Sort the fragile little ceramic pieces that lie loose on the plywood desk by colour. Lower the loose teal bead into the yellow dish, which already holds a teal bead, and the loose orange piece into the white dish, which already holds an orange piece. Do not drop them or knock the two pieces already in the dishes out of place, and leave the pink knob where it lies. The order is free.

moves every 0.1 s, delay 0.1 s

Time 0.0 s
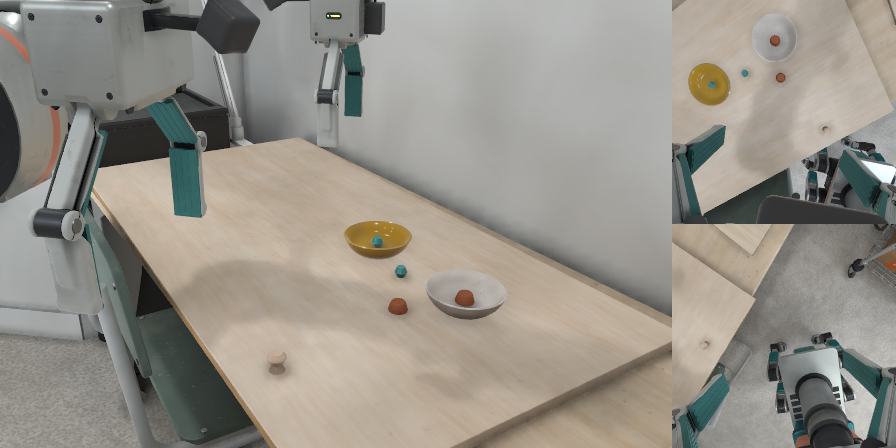C524 R468550351500600500477500403144e448489269 L505553451500600500477500403144e428481485

hold
L503505500
L507512501500502500481
L515524502500503500500
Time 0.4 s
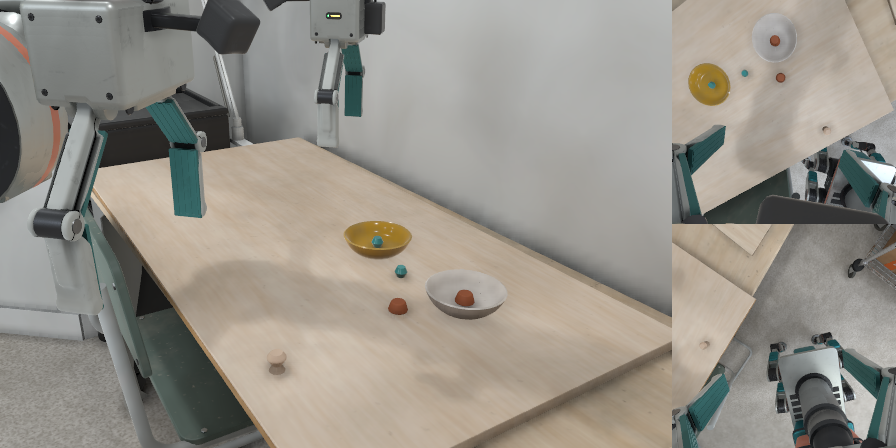C524 R468550351500600500477500403144e448489269 L505554451500600500477500403144e428481485

L522536504500505500469
L527546504500507500500
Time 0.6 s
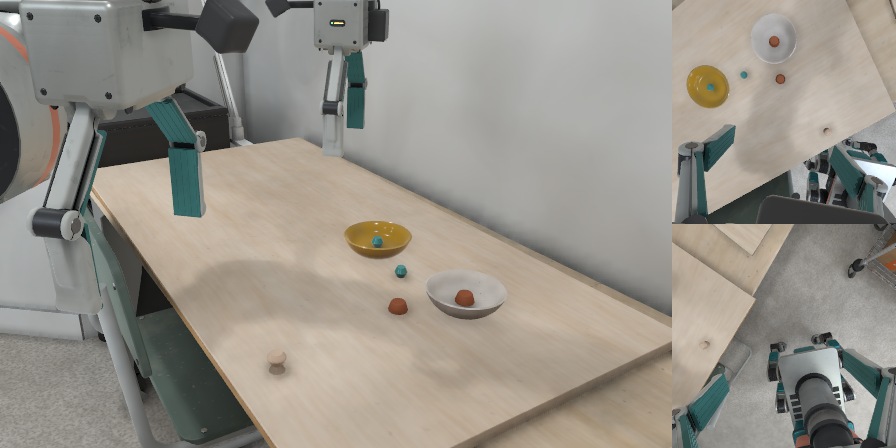C524 R468550351500600500477500403144e448489269 L507558452500600500475500403121e433483486

L530552505500509500463
L531556505500510499500
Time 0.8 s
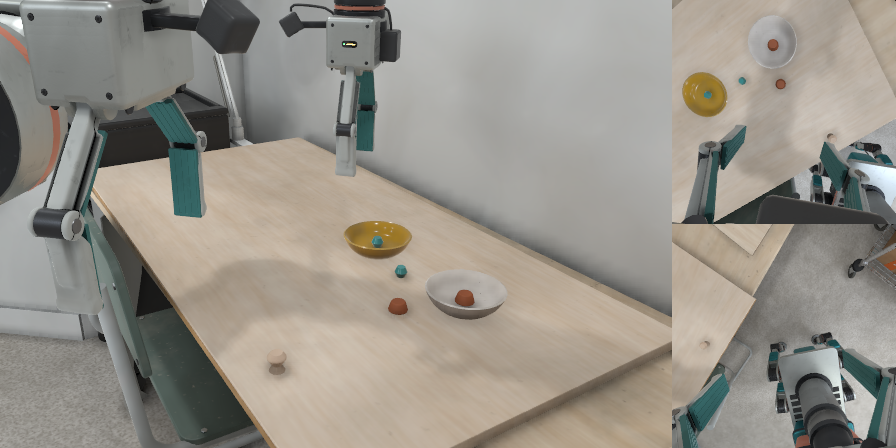C524 R468550351500600500477500403144e448489269 L511564452500600500472500404100e435485486

L530558504500510499468
L527560504500510499500
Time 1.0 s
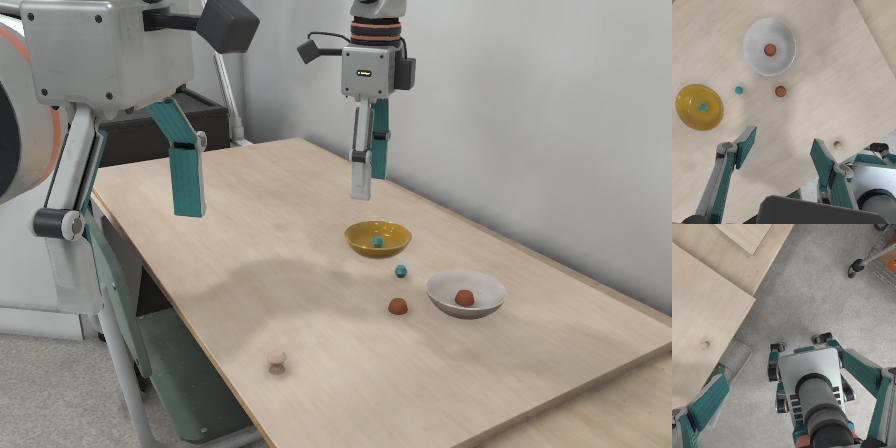C524 R468550351500600500477500403144e448489269 L516572453499600500467500406075e441490487

L523561503500510499500
L518561503500509499500
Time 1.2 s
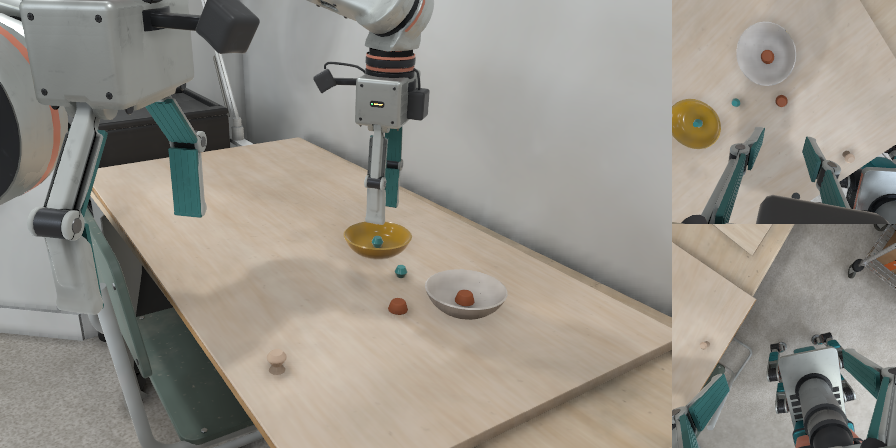C524 R468550351500600500477500403144e448489269 L521582453499600500462500408055e447494486

L512558502499507499500
L506550501499505499500
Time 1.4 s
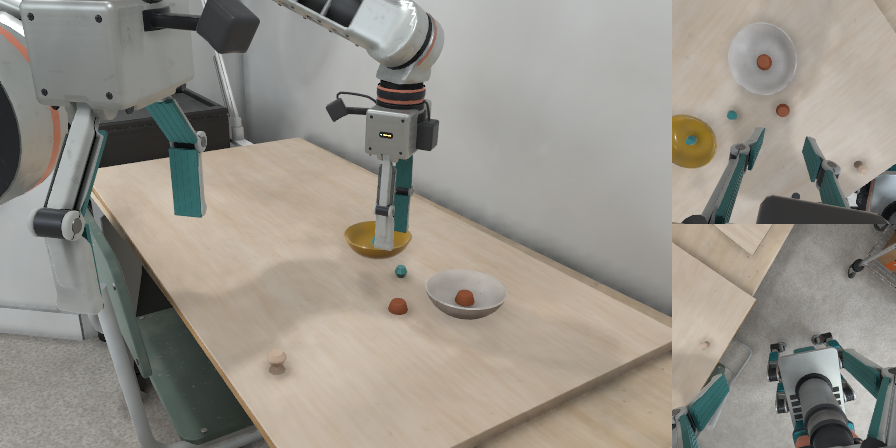C524 R468550351500600500477500403144e448489269 L524595454499600500456500410055e454501486

L503538500
L501524500
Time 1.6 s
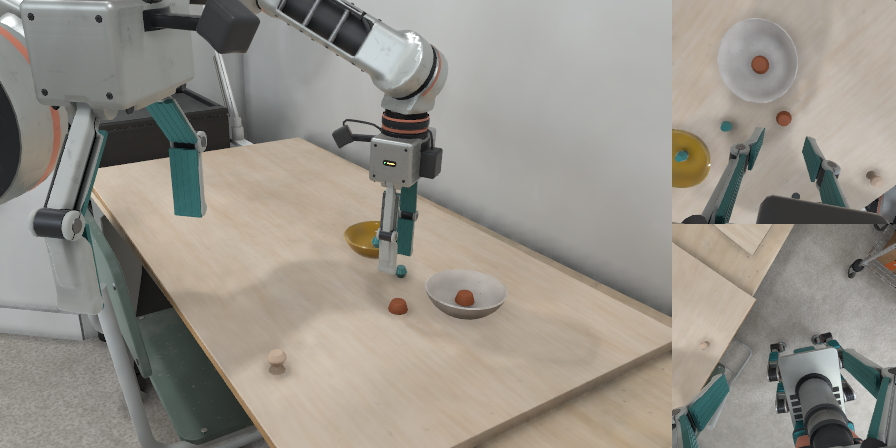C524 R468550351500600500477500403144e448489269 L525601454498600500454499411055e456503486

L500512500
L500505500500500499500
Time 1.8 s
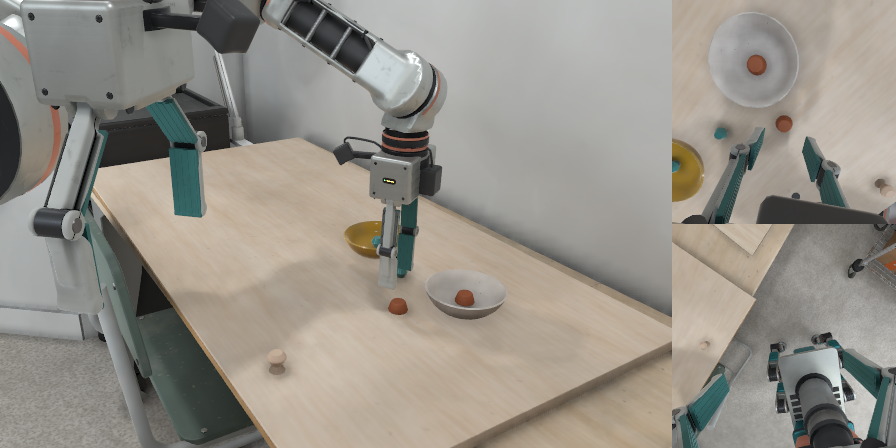C524 R468550351500600500477500403144e448489269 L526606454499600500453499412055e457505486

hold
hold
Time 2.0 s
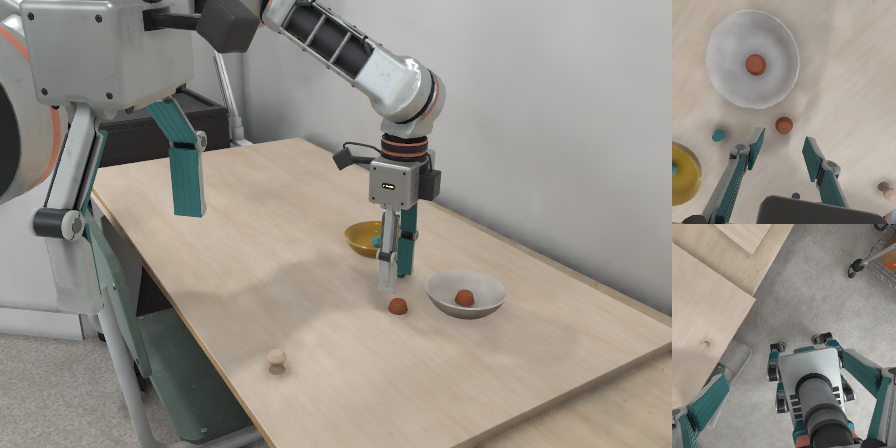C524 R468550351500600500477500403144e448489269 L525607454499600500453499412055e457506486

hold
L500506500
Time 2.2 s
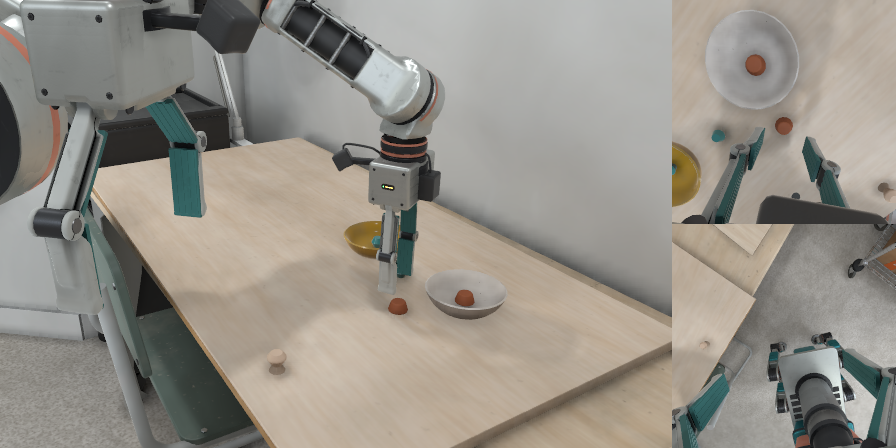C524 R468550351500600500477500403144e448489269 L526608454500600500453500412055e457506486

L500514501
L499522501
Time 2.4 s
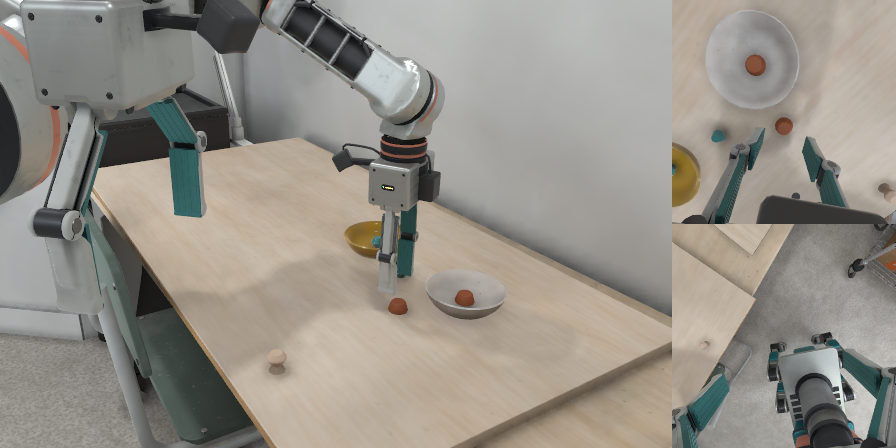C524 R468550351500600500477500403144e448489269 L525608454500600500453500412055e457506486

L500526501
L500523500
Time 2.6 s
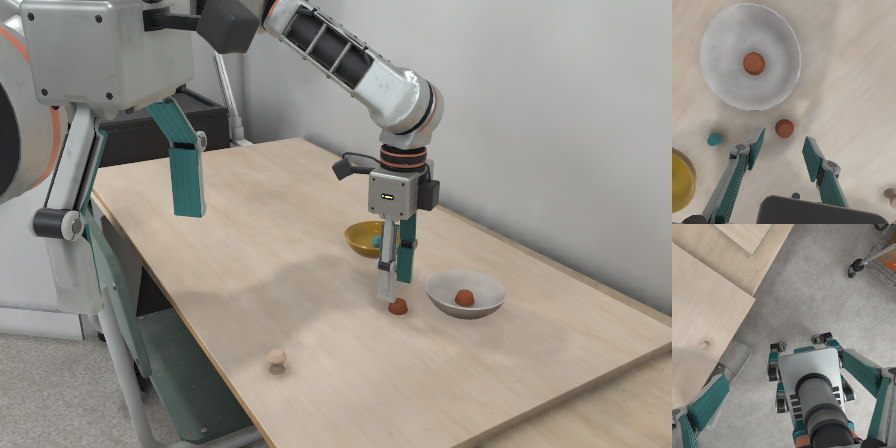C524 R468550351500600500477500403144e448489269 L525612454499600500453500412055e458507486

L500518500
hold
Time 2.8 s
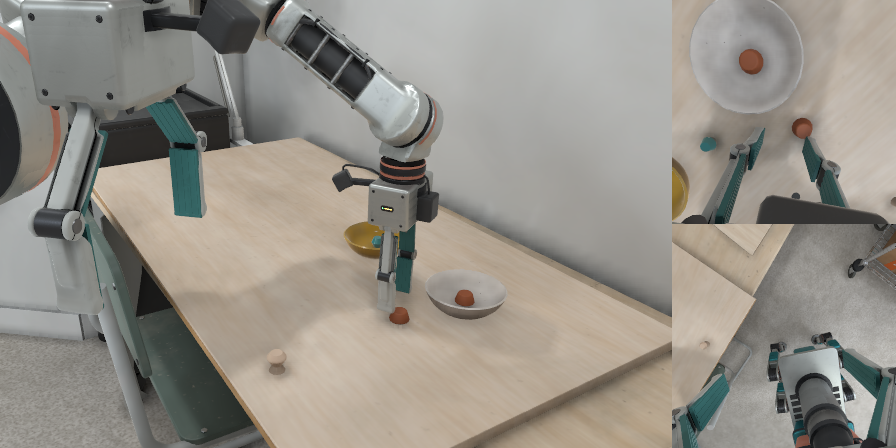C524 R468550351500600500477500403144e448489269 L525616454499600500453499412055e459509486

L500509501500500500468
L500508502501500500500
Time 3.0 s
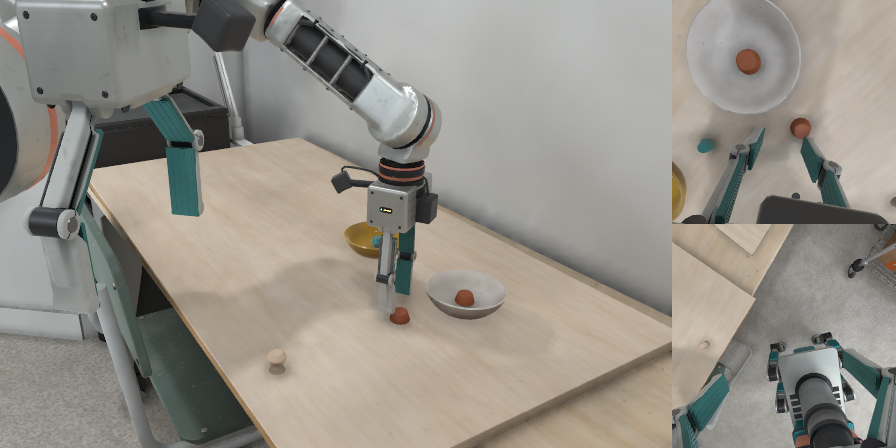C524 R467550350500600500477500403144e448489269 L525616454500600499453499412055e460509486

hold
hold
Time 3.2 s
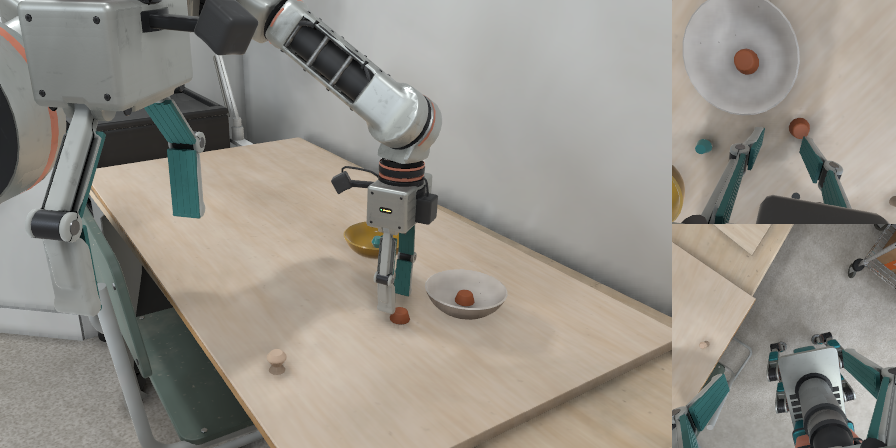C524 R467550350500600500477500403144e448489269 L525616453500600498452498412051e459510486

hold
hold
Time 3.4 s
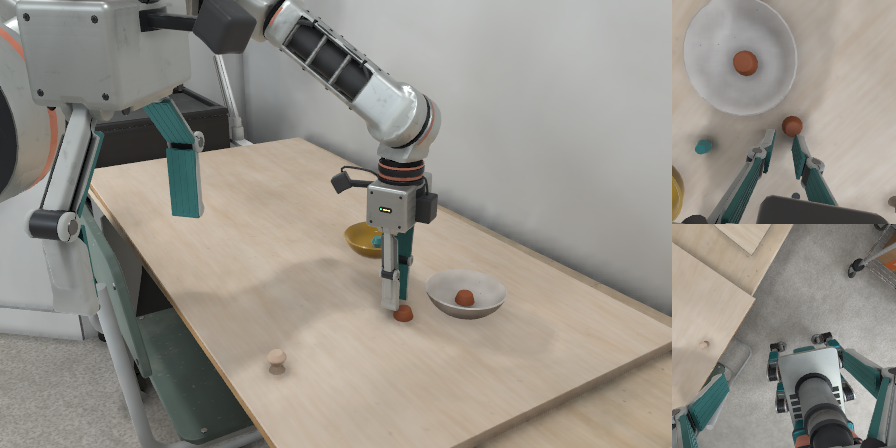C524 R467550350500600500477500403144e448489269 L525616453500600498452498412025e459510486

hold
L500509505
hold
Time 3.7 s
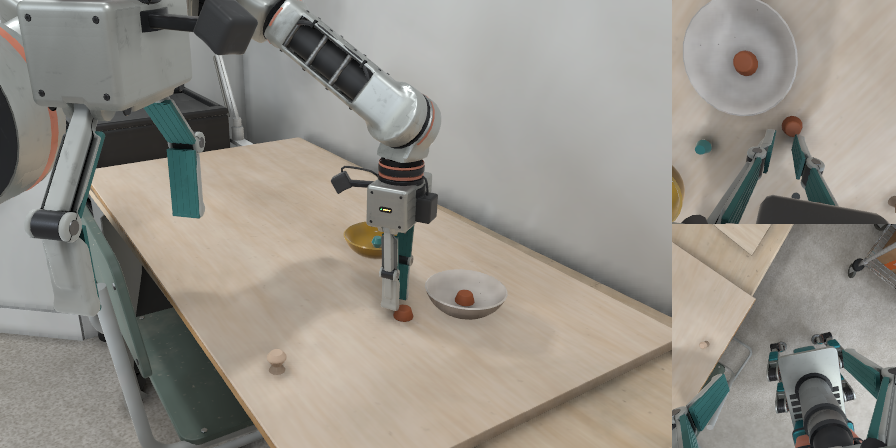C524 R467550350500600500477500403144e448489269 L525616453500600498452498412025e459510486

hold
L500502505
L500494504502499500526
L501485500e498494499
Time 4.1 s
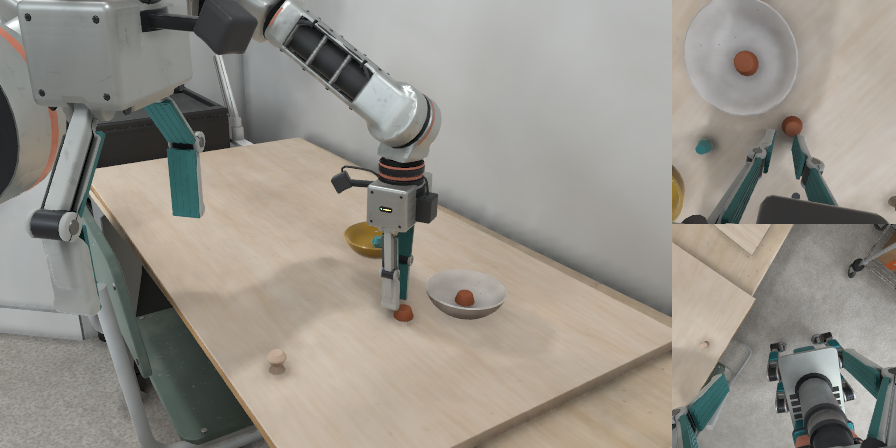C524 R467550350500600500477500403144e448489269 L525616454500600498452498412024e459510486

L502476493502500500534
L504476486
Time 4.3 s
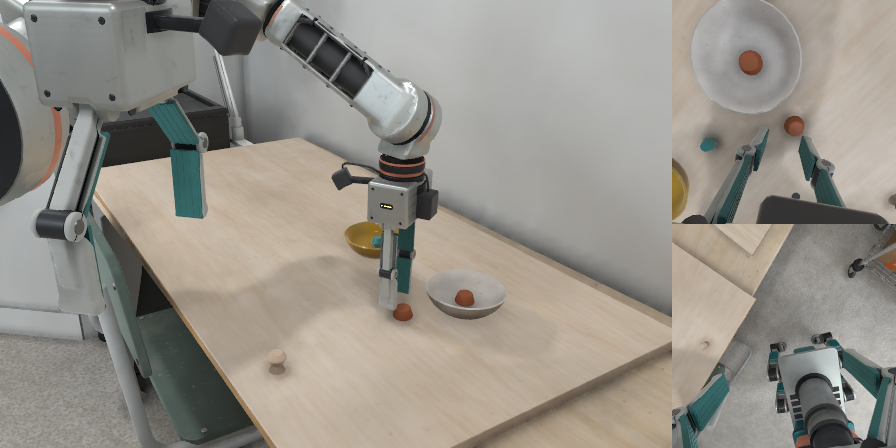C524 R468550351500600500477500403144e448489269 L526614454500600499453499412057e458509487

L504485485
L503495489
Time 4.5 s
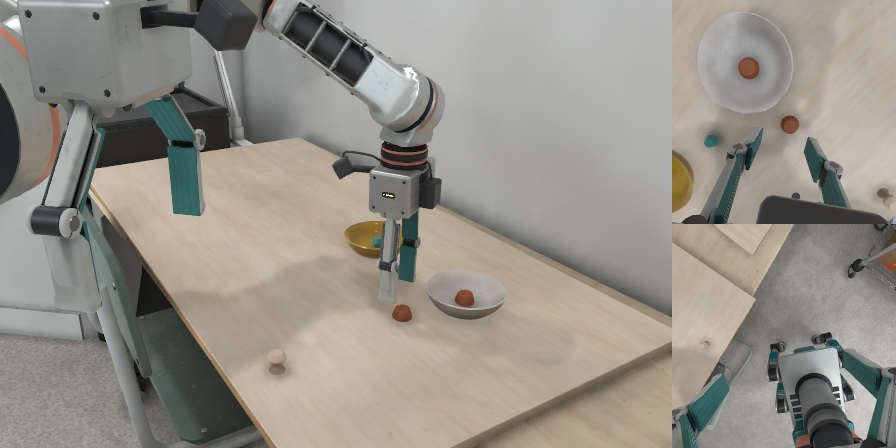C524 R467549350500600500477500403144e448489269 L526609451501600500453500412060e458507486

hold
hold
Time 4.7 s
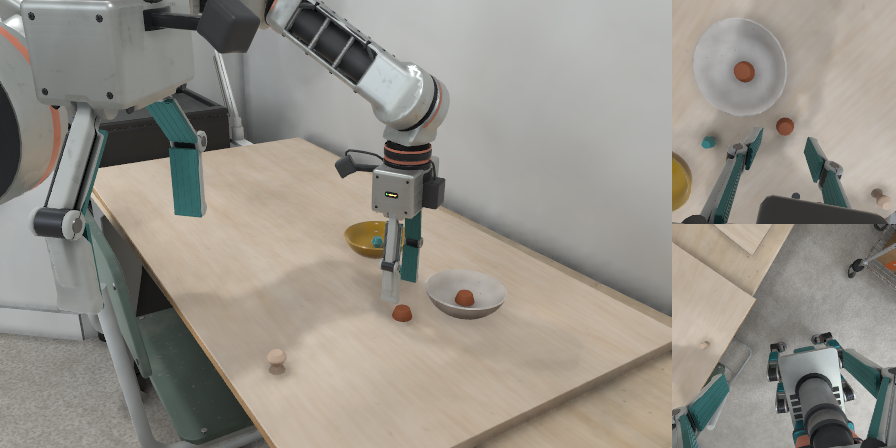C524 R468550351500600500477500403144e448489269 L527608449500600500453500412060e460505484

hold
hold
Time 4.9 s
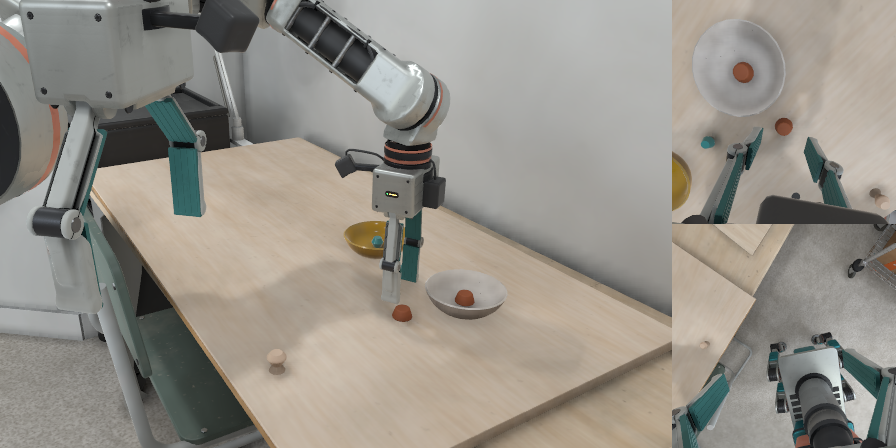C524 R467550351500600500477500403144e448489269 L527608449500600500453500412060e460505484

hold
hold
L500506501
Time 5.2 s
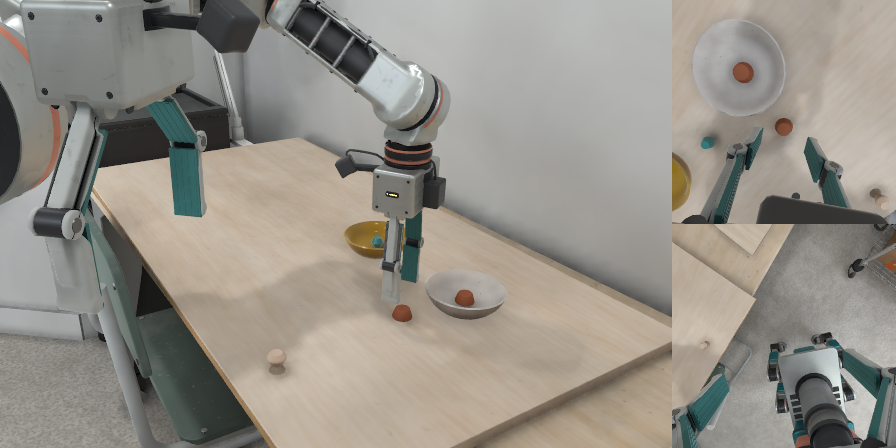C524 R468550351500600500477500403144e448489269 L527608449500600500453500412060e460505484

L499513501
L499521502
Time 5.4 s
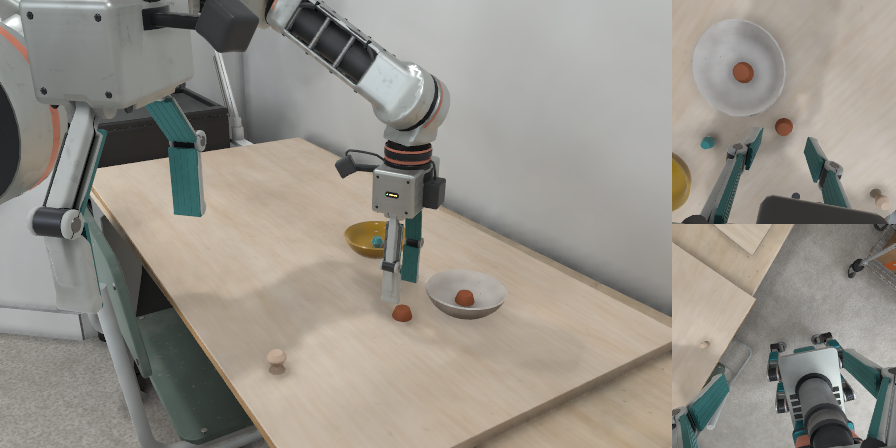C524 R468550351500600500477500403144e448489269 L527610449500600500453500412060e460506484

L499524501
L499522501
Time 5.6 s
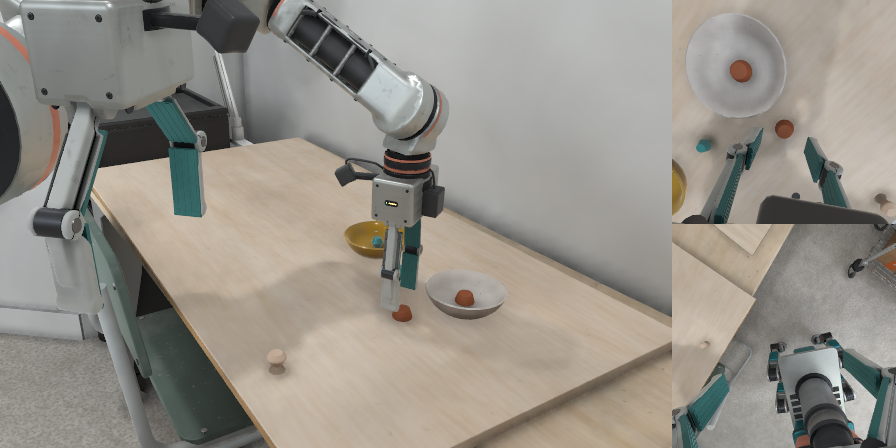C524 R468550351500600500477500403144e448489269 L527612450500600500453500412060e461507483

L500517500
L500510500
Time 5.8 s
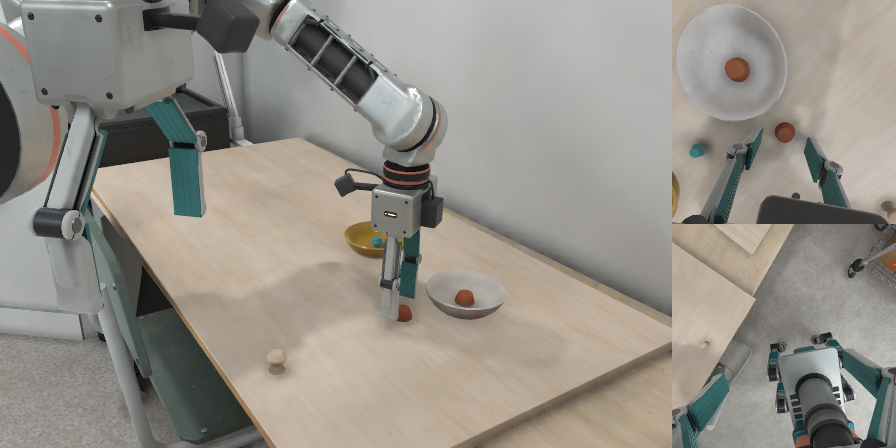C524 R468550351500600500477500403144e448489269 L526616450500600500453500412060e462508483

hold
hold
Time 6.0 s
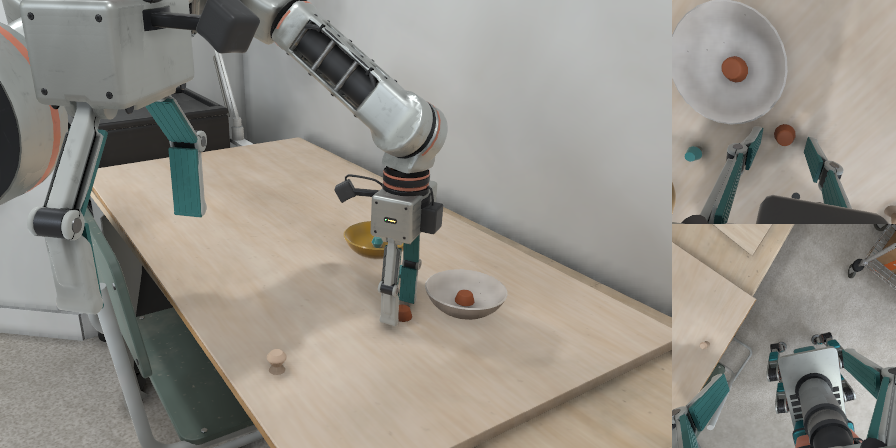C524 R468550351500600500477500403144e448489269 L527618450500600500453500412060e463509483

L499501500500500500464
hold
hold
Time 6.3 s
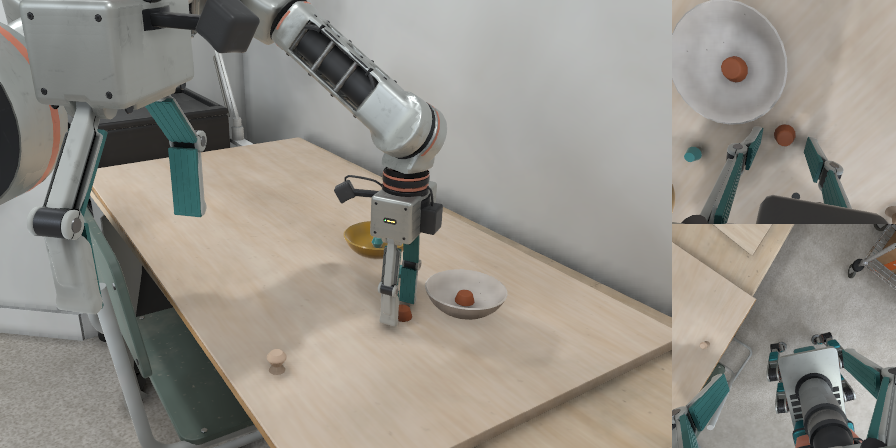C524 R468550351500600500477500403144e448489269 L526618450500600500453500412059e463509483

hold
hold
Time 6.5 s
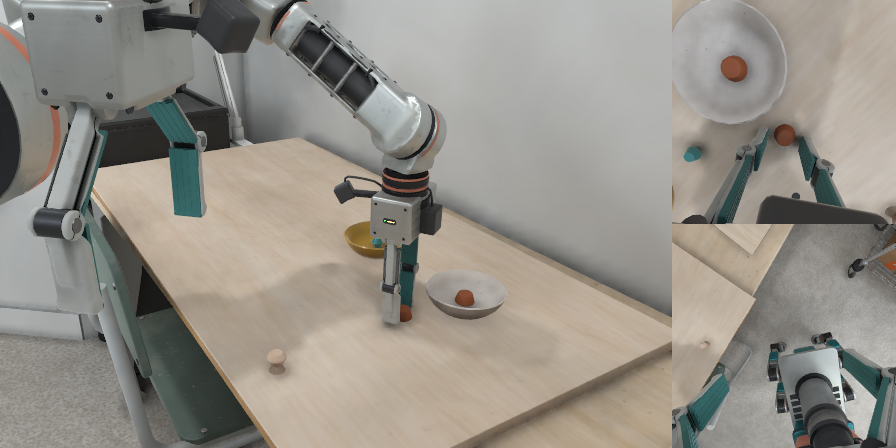C524 R468550351500600500477500403144e448489269 L526618450500600500453500412031e463509483

hold
hold
L500500500500500500497
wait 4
L500491500
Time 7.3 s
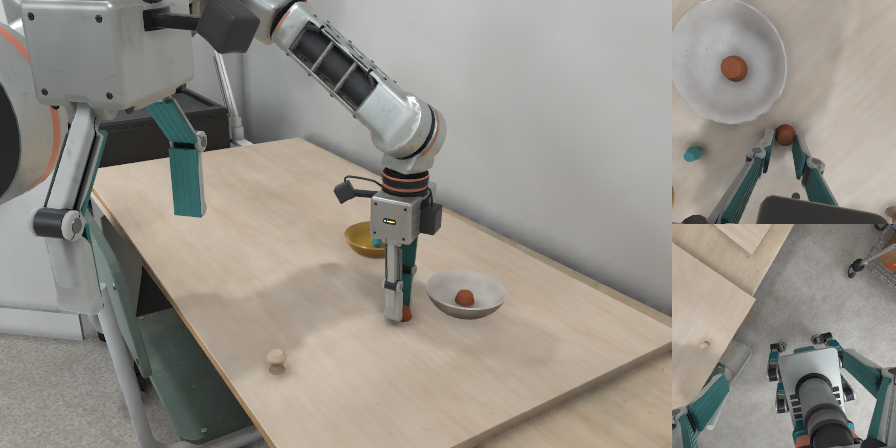C524 R468550351500600500477500403144e448489269 L526618450500600500453500412026e463509483

L501481500
L505465501498500497500
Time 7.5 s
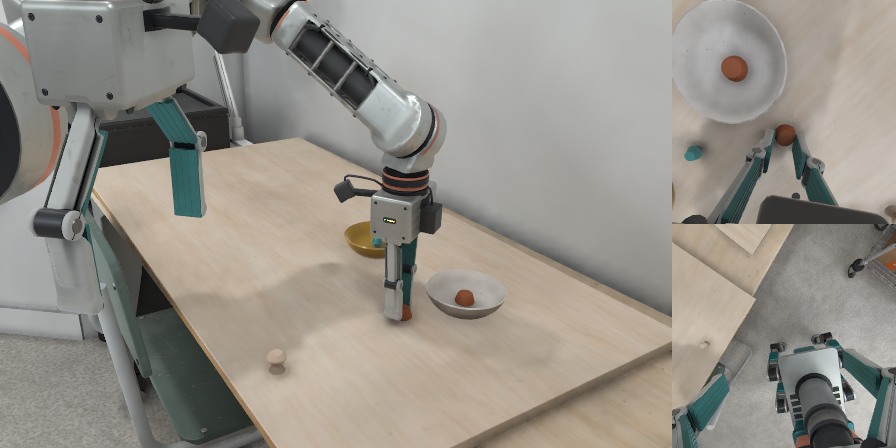C524 R468550351500600500477500403144e448489269 L526617450500600500453500412026e462509483

L512456502497500494500
L527457505495500490500
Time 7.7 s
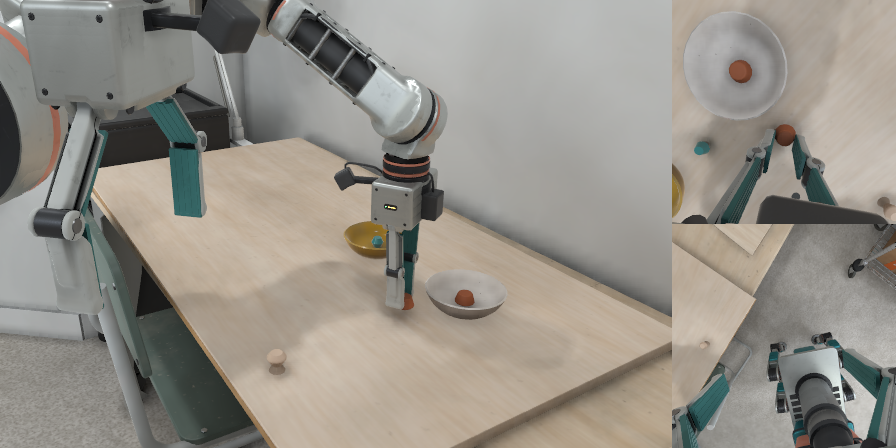C524 R468550351500600500477500403144e448489269 L527611450502600499453500412026e461507484

L542465507494500488500
L555480510493500487500
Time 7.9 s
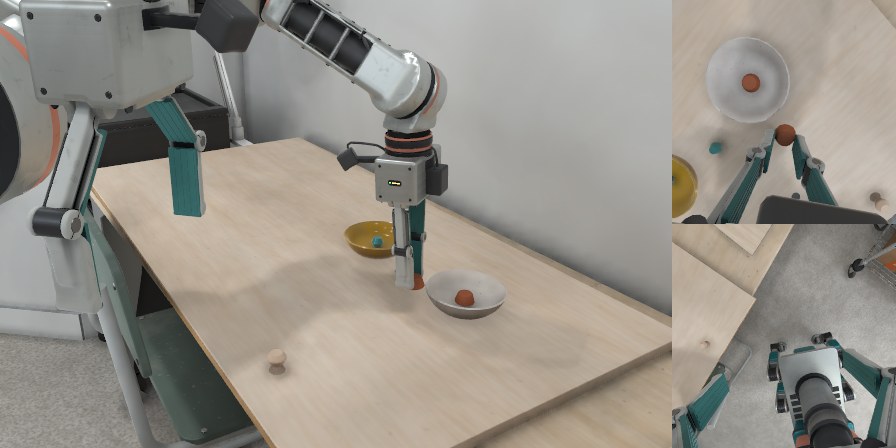C524 R467550351500600500477500403144e448489269 L531603450508600496453500412026e457506486

L561494510492500486500
L558509510493500486500
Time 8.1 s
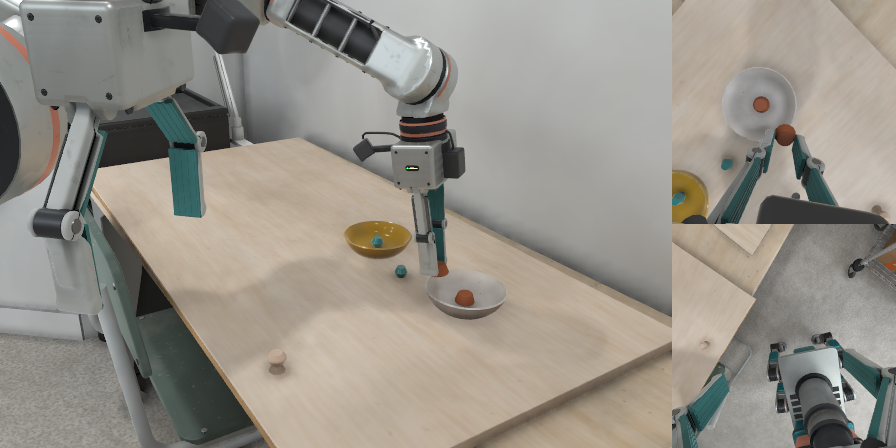C524 R468550351500600500477500403144e448489269 L541600452515599492453500412026e457507487

L550520509494500488500
L533525506496500491500
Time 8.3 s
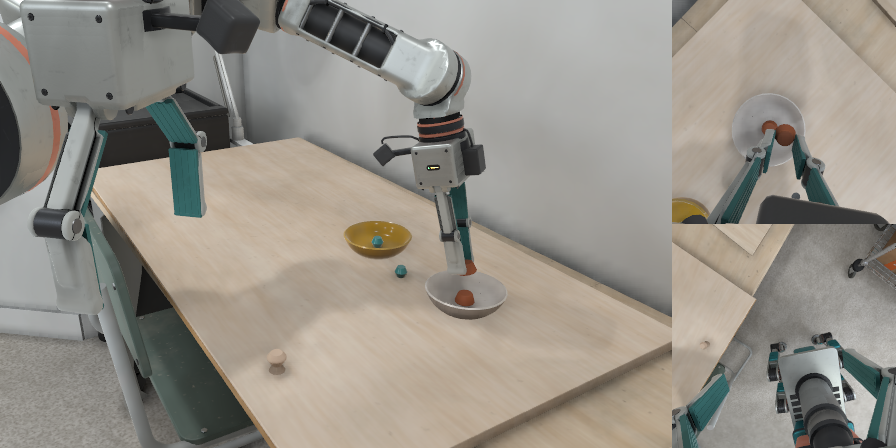C524 R468550351500600500477500403144e448489269 L550602454522597488453499412026e460510486

L518524503
L506516501
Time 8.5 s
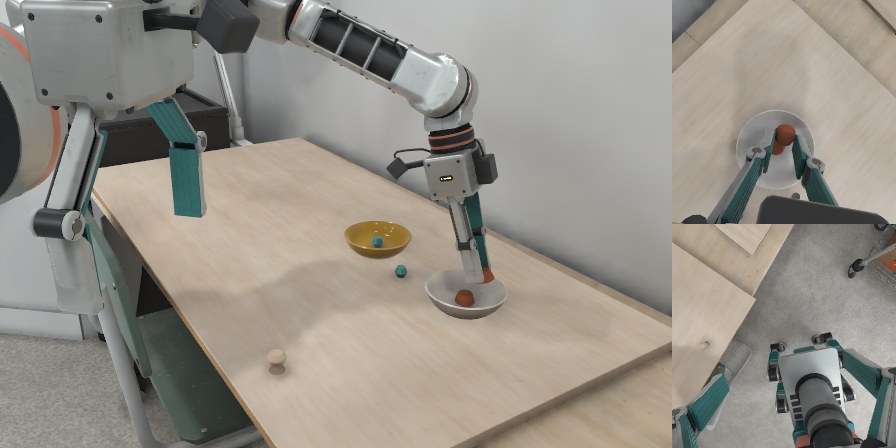C524 R468550351500600500477500403144e448489269 L556606455525596485453499412026e463513485

hold
hold
